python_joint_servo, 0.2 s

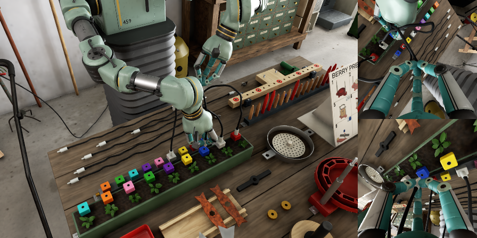R joints 80 9 -78 48 -119 93 -16, 657 -23 147, 5 31 -95, -90 -39 -17, 7, tips 0 -12 144, 9 5 144, -10 7 144. L joints 92 29 -80 90 -102 91 -74, 540 34 297, 0 -47 -88, -31 -84 44, 0, tips 0 8 147, 5 -5 148, -5 -3 146. Torso joints 370. Base. Camera 1103 -385 802, -62 36 -70, 51 86 0
right.servo_j([1.400, 0.154, -1.364, 0.829, -2.076, 1.616, -0.283])
right.gripper.move(0.007)
right.move_thumb(0.000, -0.012, 0.144)
right.move_index(0.009, 0.005, 0.144)
right.move_middle(-0.010, 0.007, 0.144)
left.servo_j([1.613, 0.505, -1.395, 1.562, -1.781, 1.594, -1.295])
left.gripper.move(0.000)
left.move_thumb(0.000, 0.008, 0.147)
left.move_index(0.005, -0.005, 0.148)
left.move_middle(-0.005, -0.003, 0.146)
torso.move(0.370)
base.move(0.000, 0.000, 0.000)

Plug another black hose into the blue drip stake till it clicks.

right.servo_j([1.399, 0.162, -1.364, 0.846, -2.077, 1.617, -0.274])
right.gripper.move(0.026)
right.move_thumb(0.000, 0.014, 0.127)
right.move_index(-0.022, -0.013, 0.116)
right.move_middle(0.021, -0.012, 0.117)
left.servo_j([1.614, 0.500, -1.395, 1.561, -1.781, 1.594, -1.292])
left.gripper.move(0.039)
left.move_thumb(0.000, -0.021, 0.127)
left.move_index(-0.027, 0.016, 0.116)
left.move_middle(0.025, 0.015, 0.117)
